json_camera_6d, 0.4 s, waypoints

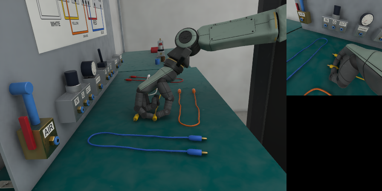R 33 73 620, 7 99 -7, -98 8 20, 0, tips 23 41 128, 25 65 130, 8 52 80, -13 49 72. Base. Camera 280, -8 -94 -34
{"arm": {"position": [0.033, 0.073, 0.620], "rotation": [-0.203, -0.054, -0.978, -0.976, 0.085, 0.198], "gripper": 0.000, "thumb": [0.023, 0.041, 0.128], "index": [0.025, 0.065, 0.130], "middle": [0.008, 0.052, 0.080], "ring": [-0.013, 0.049, 0.072]}, "base": [0.000, 0.000, 0.000]}

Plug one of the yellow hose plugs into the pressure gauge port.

{"arm": {"position": [0.020, 0.031, 0.611], "rotation": [-0.296, -0.054, -0.954, -0.955, 0.050, 0.294], "gripper": 0.000, "thumb": [0.024, 0.051, 0.124], "index": [0.027, 0.055, 0.124], "middle": [0.008, 0.053, 0.076], "ring": [-0.013, 0.051, 0.068]}, "base": [0.000, 0.000, 0.000]}
